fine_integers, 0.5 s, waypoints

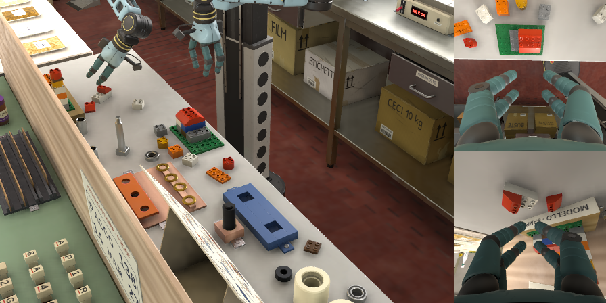R 521 -15 93, 43 -50 -75, 75 66 -1, 12, tips 19 -14 131, 19 15 131, -19 14 131, -19 -15 131. L 380 341 195, 0 0 -100, -25 -97 0, 40, tips 19 28 131, 19 -28 131, -19 -28 131, -19 28 131. Base. Camera 1332 1410 899, -57 -59 -57, -71 70 -2
52113,-1522,9338,10138,22381,-3934,1220,1898,-1378,13139,1857,1462,13118,-1857,1447,13111,-1857,-1473,13128,38043,34085,19493,31141,-3948,-42,3954,1869,2766,13102,1857,-2808,13132,-1857,-2757,13105,-1857,2781,13102,0,0,0

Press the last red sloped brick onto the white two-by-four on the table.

55987,589,6795,6484,21948,-2947,1221,1898,-1396,13145,1857,1452,13122,-1857,1480,13142,-1857,-1427,13089,38044,34033,19508,31123,-3946,-42,3931,1874,2761,13106,1857,-2781,13130,-1857,-2765,13099,-1857,2745,13043,9,18,0
